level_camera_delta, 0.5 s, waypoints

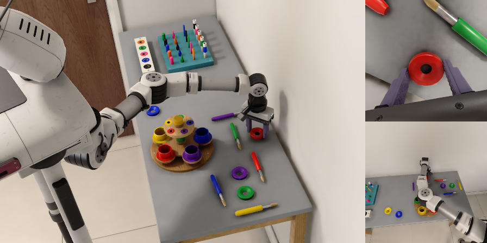R 157 1311 1366, 0 100 0, -83 0 55, 56. Base. Camera 1334, -6 67 74, 100 10 0

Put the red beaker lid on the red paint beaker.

R361428377500500500491 B500500500
